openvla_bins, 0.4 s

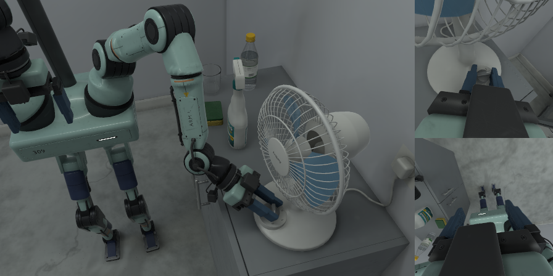R -334 -37 640, 4 69 72, -97 19 -13, 94. L 163 176 777, 81 57 9, -40 67 -62, 31. Camera 747, -4 -69 -72

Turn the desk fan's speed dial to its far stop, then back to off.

128 128 128 128 128 128 255 128 128 128 123 72 71 68
